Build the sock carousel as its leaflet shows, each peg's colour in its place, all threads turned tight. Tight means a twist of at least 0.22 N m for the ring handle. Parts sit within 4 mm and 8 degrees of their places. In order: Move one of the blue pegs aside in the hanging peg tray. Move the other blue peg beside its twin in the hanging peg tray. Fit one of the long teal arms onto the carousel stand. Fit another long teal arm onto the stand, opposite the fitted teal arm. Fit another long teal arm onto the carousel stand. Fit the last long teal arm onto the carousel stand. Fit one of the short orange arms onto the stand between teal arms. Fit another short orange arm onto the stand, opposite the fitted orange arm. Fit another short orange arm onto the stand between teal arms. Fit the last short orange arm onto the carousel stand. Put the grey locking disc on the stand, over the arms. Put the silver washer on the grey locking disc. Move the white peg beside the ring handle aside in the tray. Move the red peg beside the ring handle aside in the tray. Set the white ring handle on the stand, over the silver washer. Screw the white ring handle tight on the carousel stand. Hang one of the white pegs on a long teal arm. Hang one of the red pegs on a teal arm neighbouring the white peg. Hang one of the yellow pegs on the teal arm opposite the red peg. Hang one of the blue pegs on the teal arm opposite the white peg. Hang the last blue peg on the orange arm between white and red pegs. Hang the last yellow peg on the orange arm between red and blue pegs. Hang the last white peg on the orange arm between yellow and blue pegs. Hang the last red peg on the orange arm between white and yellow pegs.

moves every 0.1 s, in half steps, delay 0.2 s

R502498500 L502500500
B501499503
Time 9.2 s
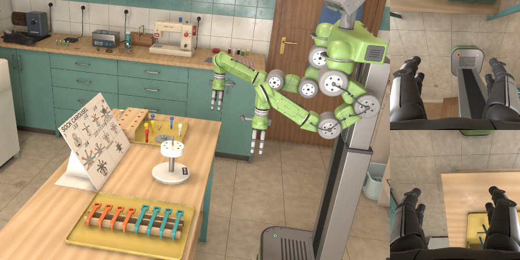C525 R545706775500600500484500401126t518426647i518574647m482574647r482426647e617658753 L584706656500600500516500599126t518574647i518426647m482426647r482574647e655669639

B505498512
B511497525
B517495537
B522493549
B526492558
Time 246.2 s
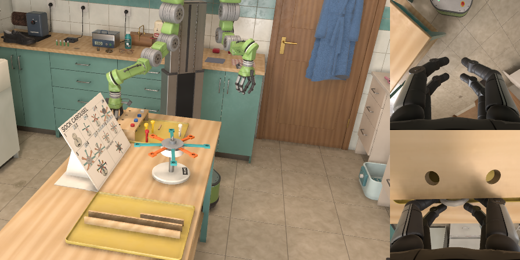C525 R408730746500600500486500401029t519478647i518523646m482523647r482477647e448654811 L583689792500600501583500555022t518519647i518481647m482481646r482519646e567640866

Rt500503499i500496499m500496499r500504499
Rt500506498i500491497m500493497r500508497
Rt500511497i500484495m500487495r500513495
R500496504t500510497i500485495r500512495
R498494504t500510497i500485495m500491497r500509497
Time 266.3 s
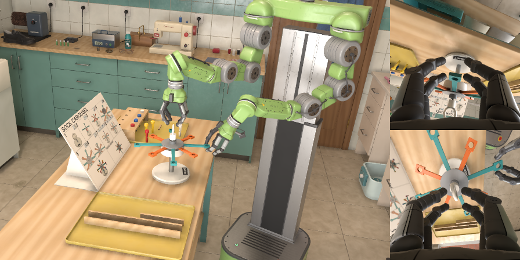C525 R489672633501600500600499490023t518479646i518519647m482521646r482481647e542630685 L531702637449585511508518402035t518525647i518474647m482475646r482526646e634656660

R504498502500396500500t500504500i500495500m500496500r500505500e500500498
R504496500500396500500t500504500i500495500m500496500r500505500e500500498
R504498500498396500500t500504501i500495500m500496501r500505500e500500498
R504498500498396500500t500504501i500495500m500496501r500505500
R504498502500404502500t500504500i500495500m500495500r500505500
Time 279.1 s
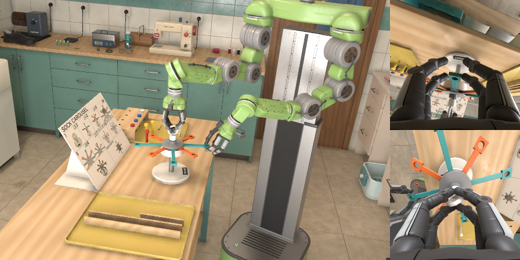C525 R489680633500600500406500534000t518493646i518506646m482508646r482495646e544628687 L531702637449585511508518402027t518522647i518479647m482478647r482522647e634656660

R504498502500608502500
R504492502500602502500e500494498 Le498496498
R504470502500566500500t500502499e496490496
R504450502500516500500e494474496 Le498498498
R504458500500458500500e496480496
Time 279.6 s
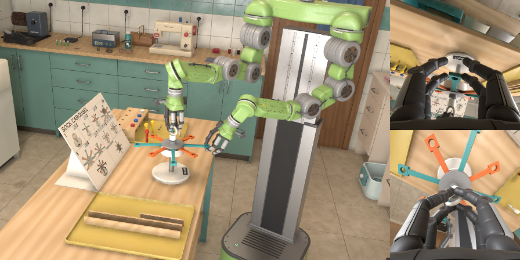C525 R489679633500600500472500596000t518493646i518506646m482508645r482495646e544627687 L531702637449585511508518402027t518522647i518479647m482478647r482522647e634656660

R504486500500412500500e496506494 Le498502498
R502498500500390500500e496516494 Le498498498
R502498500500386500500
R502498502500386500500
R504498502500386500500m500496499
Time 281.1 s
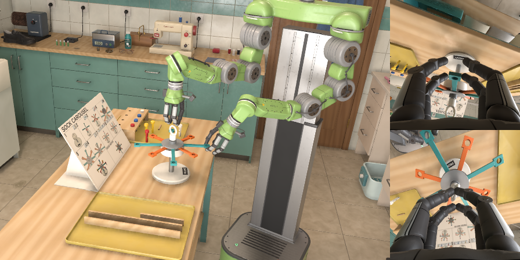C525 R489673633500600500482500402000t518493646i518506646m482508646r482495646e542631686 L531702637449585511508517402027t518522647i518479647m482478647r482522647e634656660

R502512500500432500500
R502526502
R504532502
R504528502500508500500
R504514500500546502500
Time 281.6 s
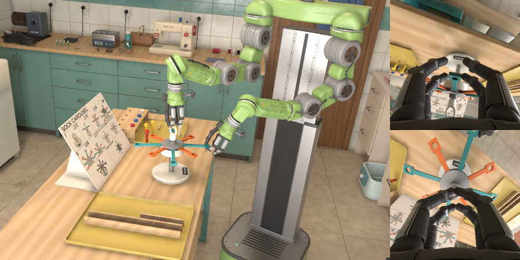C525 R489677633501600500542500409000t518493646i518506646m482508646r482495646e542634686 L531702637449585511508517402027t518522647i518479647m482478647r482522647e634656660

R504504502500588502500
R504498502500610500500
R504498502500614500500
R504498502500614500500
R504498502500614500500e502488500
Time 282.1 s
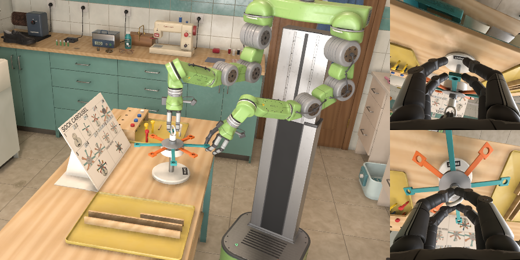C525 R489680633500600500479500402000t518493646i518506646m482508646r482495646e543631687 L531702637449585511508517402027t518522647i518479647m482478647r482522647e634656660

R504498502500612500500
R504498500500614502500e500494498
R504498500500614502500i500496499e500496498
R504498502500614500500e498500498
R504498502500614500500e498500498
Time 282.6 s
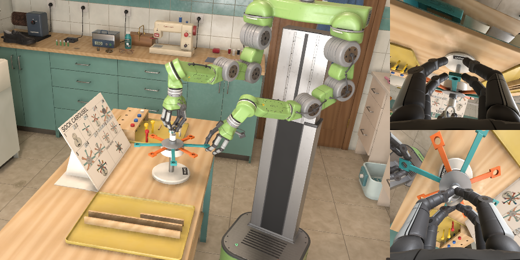C525 R489680633500600500405500468000t518493646i518506646m482508646r482495646e544628687 L531702637449585511508517402027t518522647i518479647m482478647r482522647e634656660

R502498502500614500500e498500498
R502498502500614502500e498500498
R504498502500614502500e500498498
R504498502500614500500m500497499e500500498
R504498502500606500500
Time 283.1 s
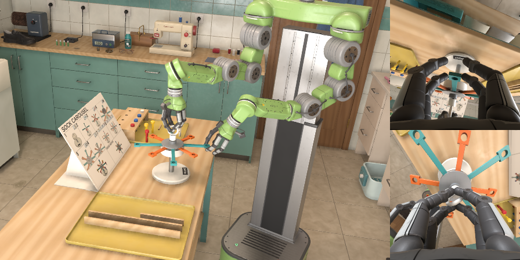C525 R489680633500600500424500566000t518492646i518505646m482508646r482495646e544628687 L531702637449585511508518402027t518522647i518479647m482478647r482522647e634656660

R504498502500568500500
R504498500500526500500
hold
hold
R504472502
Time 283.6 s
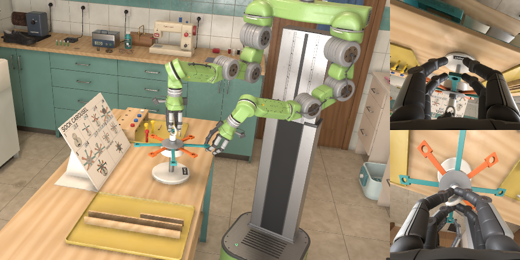C525 R489680633501600500477500597000t518492646i518505646m482508646r482495646e544626687 L531702637449585511508517402027t518522647i518479647m482478647r482522647e634656660

R504450502500492502500
R504458502500454502500e496494496 Le498498498
R504484502500412500500
R504496500500392498500
R502498500500386500500
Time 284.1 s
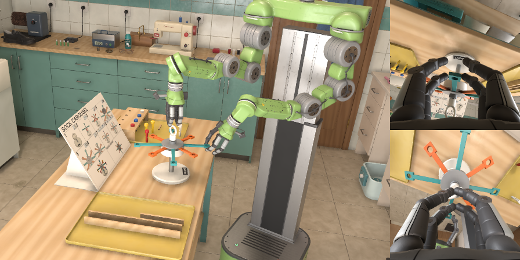C525 R489673633500600500455500589000t518492646i518505646m482508646r482495646e543625687 L531702637449585511508517402027t518522647i518479647m482478647r482522647e634656660

R502500500500386500500i500497499
R504498502500386500500
R504496502500386500500
R504498502500386500500i500497498
R504498500500388500500m500496498
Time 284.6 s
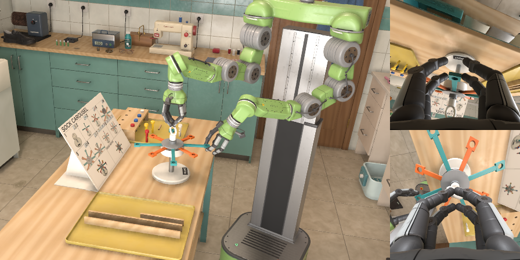C525 R489673633500600500400500507000t518492646i518505646m482508646r482495646e543630686 L531702637449585511508517402027t518522647i518479647m482478647r482522647e634656660

R502498500500388500500e496504496
R502498500500386500500e498492498 Le496502498
R502498502500386500500
R504500502500386500500i500497499e498502496
R504498502500386500500e498498498
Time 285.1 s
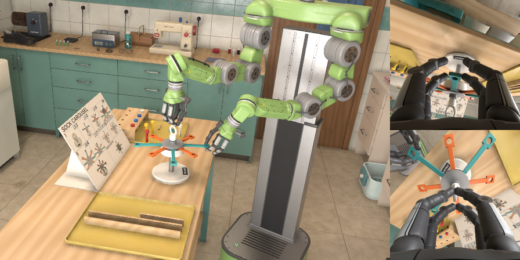C525 R489673633500600500443500418000t518492646i518506646m482508646r482495646e542631686 L531702637449585511508517402027t518522647i518479647m482478647r482522647e634656660

R504498502500386500500e498498498
R504500502500394500500e498500498
R502512500500432500500
R502526500e502514498
R504532500m500497499e502514502
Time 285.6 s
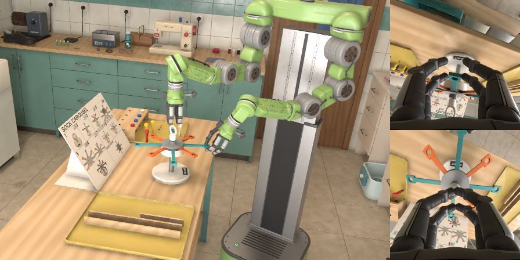C525 R489674633500600500537500407000t518493646i518506646m482508646r482495646e542632686 L531702637449585511508517402027t518522647i518479647m482478647r482522647e634656660

R504528502500508500500
R504516502500542500500
R504504502500578502500
R504498502500598502500
R504498502500602500500
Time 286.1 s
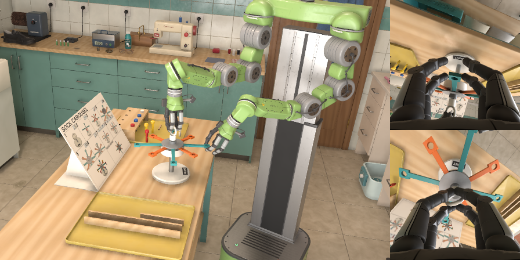C525 R489680633501600500523500403000t518493646i518506646m482508646r482495646e543633686 L531702637449585511508517402027t518522647i518479647m482478647r482522647e634656660

R504498502500602500500t500503499i500496499e500488500
R504496502500602502500
R504496500500602502500
R504498500500602500500e498496498 Le498498498
R504498500498602500500i500496498
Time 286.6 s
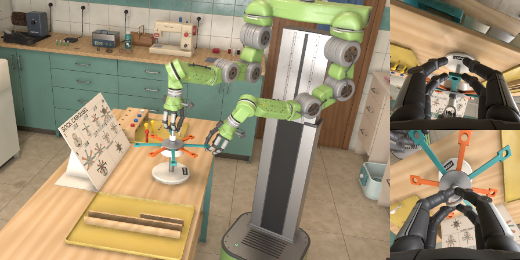C525 R489680633500600500436500423000t518493646i518506646m482508646r482495646e544628687 L531702637449585511508517402027t518522647i518479647m482478647r482522647e634656660

R504498502498602500500e498502498 Le498498498
R504498502500602500500e498500498
R502498502500602500500e498504496 Le496506498
R502498502500602502500
R504498502500602500500
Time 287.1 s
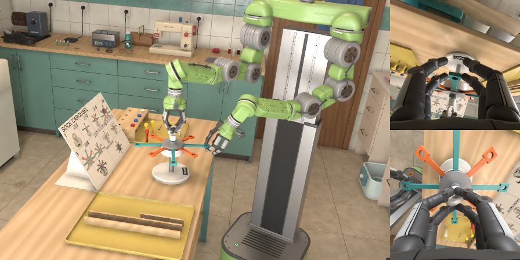C525 R489680633500600500400500506000t518493646i518506646m482508646r482495646e544629687 L531702637449585511508517402027t518522647i518479647m482478647r482522647e634656660

R504498502500602500500
R502498502500602500500
R504498502500602500500i500497499
R504492502500596500500
R504470502500560500500t500502499
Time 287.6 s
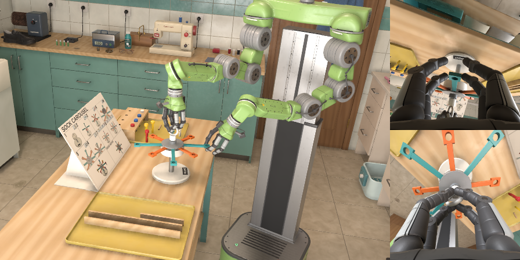C525 R489680633500600500445500584000t518493646i518505646m482508646r482495646e544623688 L531702637449585511508517402027t518522647i518479647m482478647r482522647e634656660

R504450502500514500500
R504460500500458502500
R504484500500412500500
R504498502502390500500
R502498500500386500500
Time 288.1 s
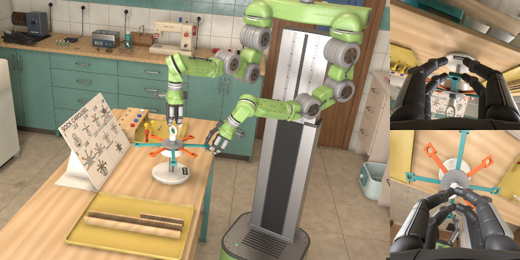C525 R489673633500600500458500591000t518493646i518506646m482508646r482495646e544621687 L531702637449585511508517402027t518522647i518479647m482478647r482522647e634656660

R502500500500386500500
R504498502500386500500
R504498502500386500500
R504498502500386500500
R502498500500386500500
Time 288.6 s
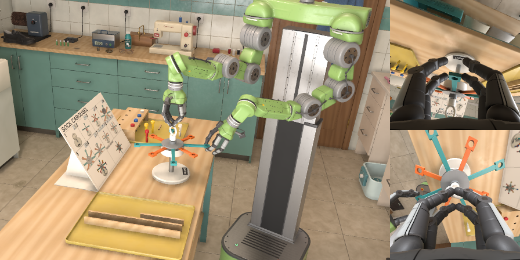C525 R489673633500600500400500510000t518493646i518506646m482508646r482495646e543626687 L531702637449585511508518402027t518522647i518479647m482478647r482522647e634656660

R504498500500386500500
R504498500500386500500
R504498502500386500500
R502498502500386500500e496506498
R502498502500386500500
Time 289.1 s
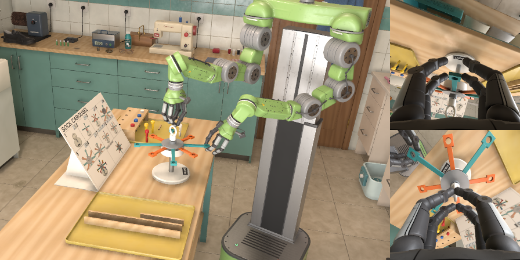C525 R489673633500600500442500419000t518493646i518506646m482508646r482495646e542631686 L531702637449585511508517402027t518522647i518479647m482478647r482522647e634656660

R504498502500386500500e496498496
R504500500500394500500
R504512500500434500500e500508498
R504528500500474500500e502512500 Le496506498
R502532502e502516502 Le498504498
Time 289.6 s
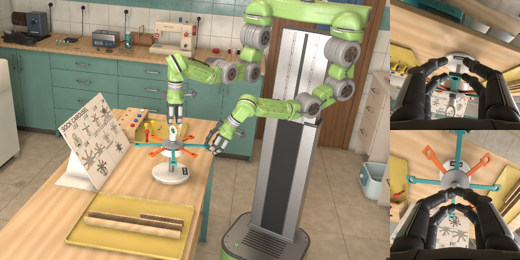C525 R489674633500600500535500406000t518493646i518506646m482508646r482495646e542632686 L531702637449585511508517402027t518522647i518479647m482478647r482522647e634655660

R502526502500508502500
R504514502500548502500
R504504502500588500500
R504498500500610500500
R504498502500614500500
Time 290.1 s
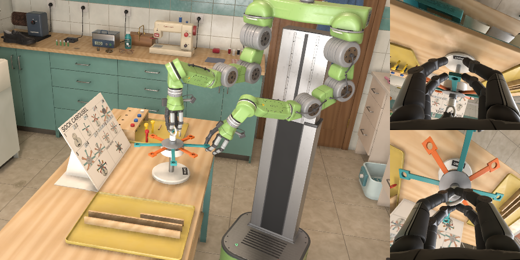C525 R489680633500600500519500402000t518493646i518506646m482508646r482495646e543633687 L531702637449585511508517402027t518522647i518479647m482478647r482522647e634656660

R504498502500614500500t500503499e502490500 Le498498498
R504498502500614500500
R504498500500614502500
R504498500500614502500
R504498502500614500500
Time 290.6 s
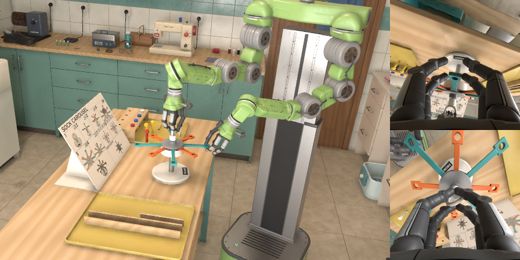C525 R489680633500600500425500434000t518493646i518506646m482508646r482495646e544628687 L531702637449585511508517402027t518522647i518479647m482478647r482522647e634656660

R504498502500614500500
R504498502500614500500
R502498502500614502500
R502498502500614502500
R504498502500614502500
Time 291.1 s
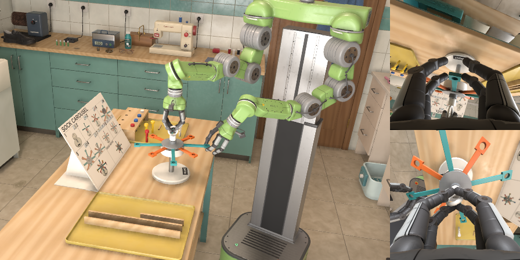C525 R489680633501600500405500532000t518493646i518506646m482508646r482495646e544622688 L531702637449585511508518402027t518522647i518479647m482478647r482522647e634656660

R504498502500614500500
R504498502500606500500
R504498502500568500500
R504498502500526500500
Rt500502498
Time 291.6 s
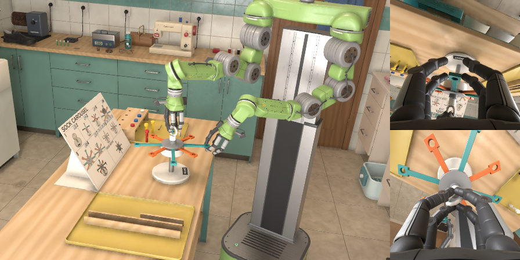C525 R489680633500600500474500597000t518493646i518505646m482508646r482495646e544622687 L531702637449585511508517402027t518522647i518479647m482478647r482522647e634656660

hold
R504494502
R504472502e498502498 Le498498498
R504450502500492502500e496504494 Le498496498
R504460500500454502500
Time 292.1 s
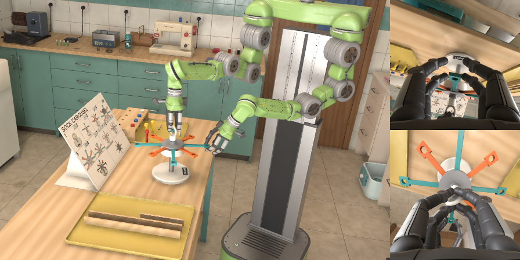C525 R489678633501600500479500598000t518492645i518505646m482508646r482495646e544622687 L531702637449585511508517402027t518522647i518479647m482478647r482522647e634656660

R504484500500412500500
R502498500500390498500
R502500500500388500500
R502498502500388500500
R504498502500386500500
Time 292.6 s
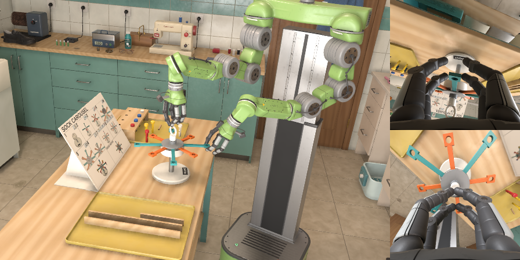C525 R489674633500600500418500558000t518492645i518505646m482508646r482495646e543625687 L531702637449585511508517402027t518522647i518479647m482478647r482522647e634655660

R504496502500386500500
R504498502500386500500
R504500500500386500500
R502498500500386500500
R502498500500386500500
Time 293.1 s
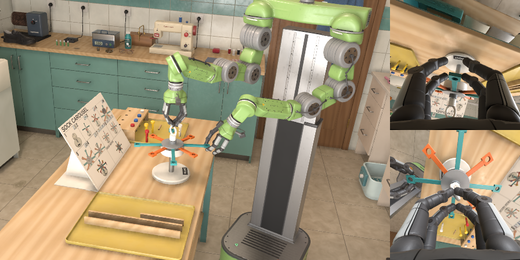C525 R489674633500600500409500458000t518492645i518505646m482508646r482495646e543630686 L531702637449585511508517402027t518522647i518479647m482478647r482522647e635655660

R502498502500386500500e496504496
R504498502500386500500e500496498
R504498502500386500500e500494498 Le496502498
R504498502500386500500
R504500500500394500500e498502496
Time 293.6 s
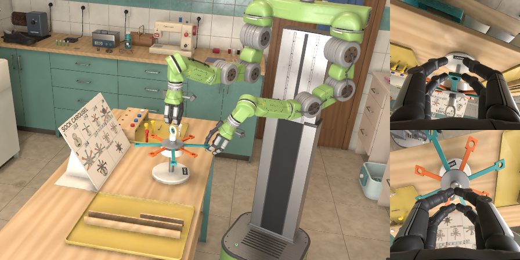C525 R489674633500600500490500400000t518492645i518505646m482508646r482495646e542632686 L531702637449585511508517402027t518522647i518479647m482478647r482522647e634655660

R502512500500434500500
R504526502500474500500
R504532502
R504528500500508502500
R504516500500544500500
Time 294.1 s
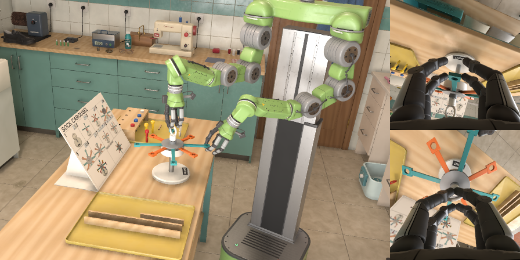C525 R489678633500600500540500409000t518492645i518505646m482508646r482495646e542635686 L531702637449585511508517402027t518522647i518479647m482478647r482522647e634655660

R504504502500580500500
R502498502500598500500
R504498502500604500500
R504498502500604502500
R504498502500602502500e502492500
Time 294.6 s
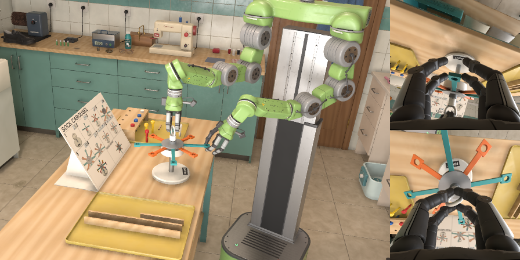C525 R489681633501600500474500403000t518492645i518505646m482508646r482495646e543632687 L531702637449585511508518402027t518522647i518479647m482478647r482522647e635655660

R504498502500602500500
R504498502500602500500
R504498502500604500500e500492500
R504498502500604500500t500496501i500503501m500503501r500496501e498500498
R502498502500604500500t500498501m500500501r500497501e498502498
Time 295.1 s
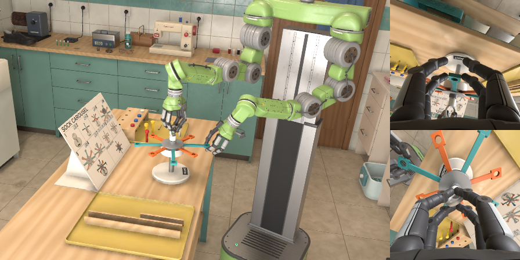C525 R489681633500600500407500464000t518492645i518505646m482508646r482495646e544629687 L531702637449585511508517402027t518522647i518479647m482478647r482522647e634655660

R502496502500602502500i500502501e498502498
R502498502500602502500i500501500m500498500e500500498
R504498502500604500500t500502500m500497499r500501500e498504498 Le498496498
R504498502500604500500t500503500i500500501m500497500
R502498502500602500500i500502500r500498500e500494498
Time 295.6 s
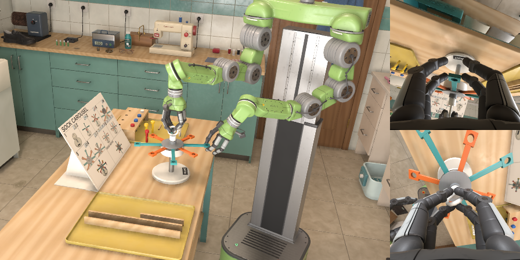C525 R489681633500600500416500555000t518490646i518506646m482508647r482493646e544629687 L531702637449585511508518402027t518522647i518479647m482478647r482522647e634655660

R504498502500594502500t500503500
R504498502500588502500t500511494i500484491m500483490r500517491e500490498
R504484502500566500500t500522486i500468479m500468478r500533479e500470498 Le498500498
R502458502498532500500t500524484i500464475m500466474r500537475
R504452500500484500500t500516490i500474483m500475483r500527483
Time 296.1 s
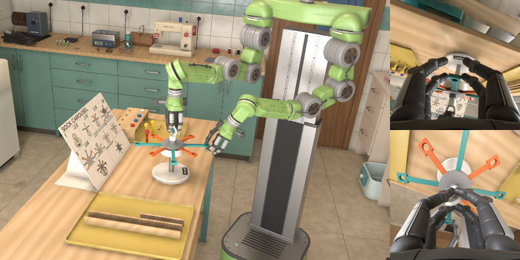C525 R489680633500600500481500598000t518495645i518505645m482504645r482494645e544625687 L531702637449585511508518402027t518522647i518479647m482478647r482522647e634655660

R506472500500432500500t501509494i500483490m500484490r500517490e494504492 Le498498498
R504490500500398500500t501502498i500493497m500494496r500507496e494522492 Le498496498
R502500502500386500500t500498500i500501500m500500499r500501499e494526494 Le498496498
R502498500500386500500i500501500m500500499r500500499
R504498500500386500500t500499500
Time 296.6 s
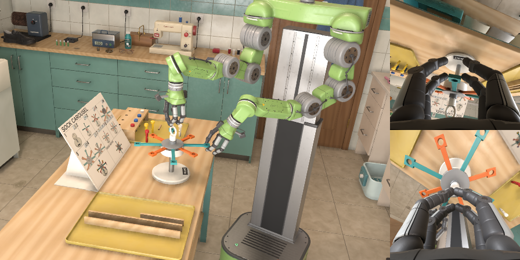C525 R489674633500600500429500570000t519492645i518504645m482506645r482494645e543626687 L531702637449585511508518402027t518522647i518479647m482478647r482522647e635655660

R504496502500386500500
R504498502500388500500t500512494i500483491m500483491r500517491
R504498500500388500500t500523486i500469478m500468478r500532478
R502498500500386500500t500525483i500466473m500465473r500535473
R502498502500386500500t500518489i500475482m500474482r500526482
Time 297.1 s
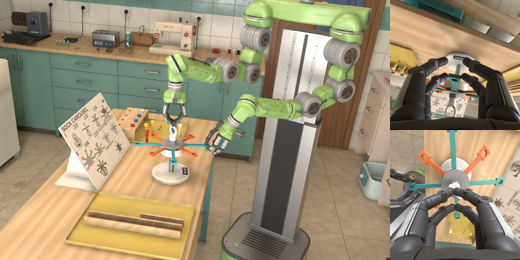C525 R489674633500600500403500474000t518493644i518503644m482505644r482495644e542630686 L531702637449585511508517402027t518522647i518479647m482478647r482522647e635655660

R502500502500386500500t500511493i500484490m500483489r500517490e498504498
R504500502500386500500t500503497i500493496m500492496r500508496
R504498502500386500500t500496501i500503502m500502501r500497501e500494498 Le496506498
R504498502500386500500t500496501i500504502m500503501r500497501e500492498
R504496500500388500500
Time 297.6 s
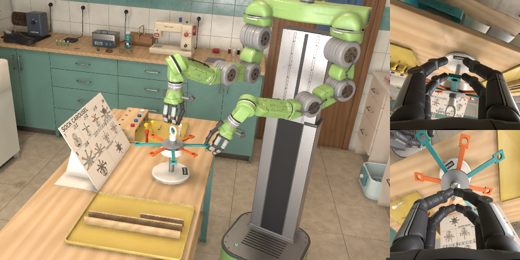C525 R489674633500600500474500404000t518491644i518504643m482506644r482494644e542632686 L531703637449585511508518402027t518522647i518479647m482478647r482522647e635655660

R504504500500412500500t500505498i500494497m500494497r500506497e500504496
R502520500500456500500t500519491i500476485m500476485r500524485
R502530502t500528483i500463471m500464472r500536472
R504532502t500524485i500467475m500468475r500532475
R504522502500524502500t500517490i500475483m500476484r500524484
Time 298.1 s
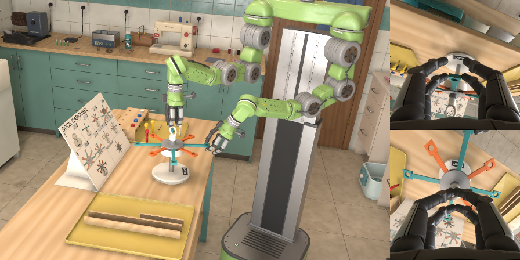C525 R489677633501600500534500406000t518494643i518503643m482505642r482495642e542634686 L531702637449585511508517402027t518522647i518479647m482478647r482522647e634655660

R504510500500564502500t500510494i500484490m500485491r500515491
R504500500500596502500t500503498i500493496m500494497r500505497
R504498502500606500500t500496501i500503502m500503502r500496502
R504498502498606500500t500496501i500504502m500503502r500495502
R504498502500608500500e500490502
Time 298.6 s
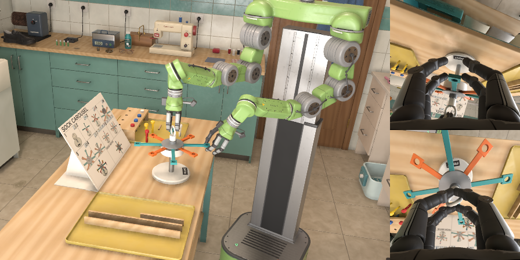C525 R489681633500600500475500403000t518491643i518504643m482507643r482495642e543632687 L531702637449585511508517402027t518522647i518479647m482478647r482522647e635655660

R504498502500596500500t500505498i500494497m500494497r500504498
R504498500500578500500t500518491i500477485m500476485r500522487
R504498500500564500500t500528483i500464472m500464472r500534474
R504498502500558502500t500524485i500467475m500468476r500531477e500502498 Le498498498
R504498502500556502500t500517490i500475483m500477484r500523485
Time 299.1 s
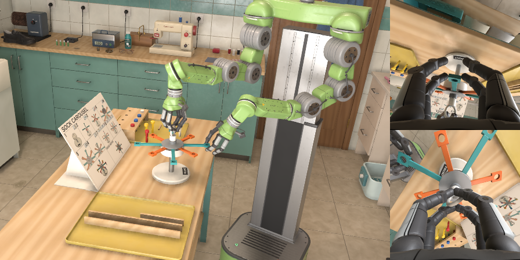C525 R489681633500600500413501451000t518494643i518503643m482505642r482495642e544628687 L531702637449585511508517402027t518522647i518479647m482478647r482522647e634655660

R502498502500556500500t500510494i500483490m500485491r500514492
R502498502500558500500t500503498i500493497m500494497r500505498e496502498 Le498498498
R502498502500558500500t500496501i500503502m500503502r500496503
R504498502500558500500t500496501i500504502m500503502r500495503
R504498502500558500500t500497501i500504502
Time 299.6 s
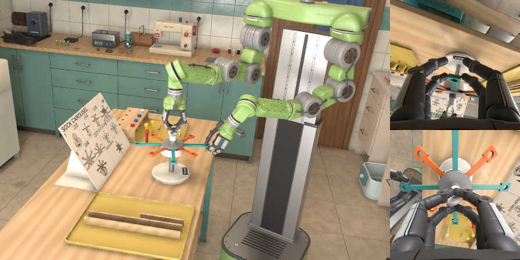C525 R489681633500600500400500500000t518491643i518503643m482507643r482495642e544629687 L531702637449585511508518402027t518522647i518479647m482478647r482522647e635655660

R504498502500558502500
R502498502500558502500t500511495i500489493m500484492r500511494
R504498502500546500500t500523486i500473480m500469478r500525481
R504498502500524500500t500527482i500467472m500464470r500532473
Rt500520488i500474481m500473480r500525482
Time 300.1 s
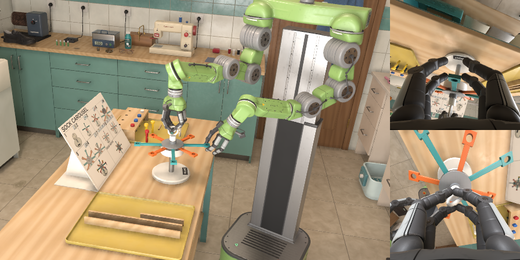C525 R489681633500600500411500546000t518492643i518502642m482506643r482496641e544626687 L531702637449585511508518402027t518522647i518479647m482478647r482522647e635655660

Rt500513493i500483489m500481488r500516490
Rt500506497i500492496m500489495r500508497
R502498502498514500500t500499500i500501501m500497500r500499502
R502498502498536500500t500496502i500507504m500503503r500494505e498510498 Le498498498
R504498502500542500500m500502502r500494504
R504500502500526500500i500507503r500494503e498510496 Le498498498
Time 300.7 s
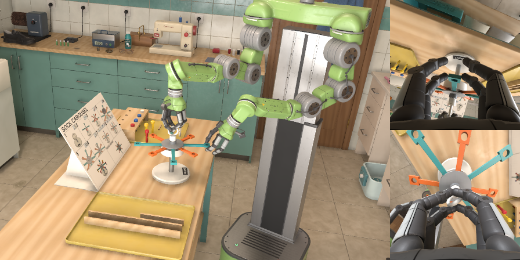C525 R489680633500600500416500554000t518490643i518502642m482508644r482496641e544626687 L531702637449585511508517402027t518522647i518479647m482478647r482522647e635654660

Rt500504498i500501500m500493497r500499500
Rt500516491i500485489m500477485r500515489
Rt500525483i500472476m500464472r500528477
Rt500519488i500478483m500472480r500523483
Rt500511494i500486492m500481489r500514492
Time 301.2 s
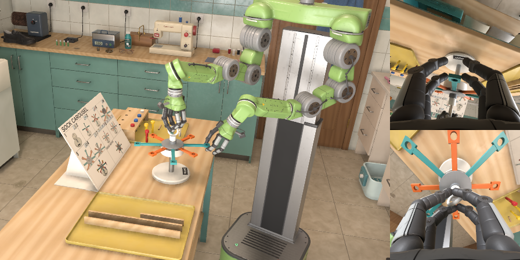C525 R489680633500600500424500565000t518491642i518502642m482507643r482497641e544627687 L531702637449585511508517402027t518522647i518479647m482478647r482522647e635654660

Rt500505498i500495498m500490495r500505498
Rt500498501i500504503m500499500r500497503
Rt500496502i500507504m500502502r500493504
Ri500507504r500493504
hold
Rt500507497i500498499m500490495r500502499
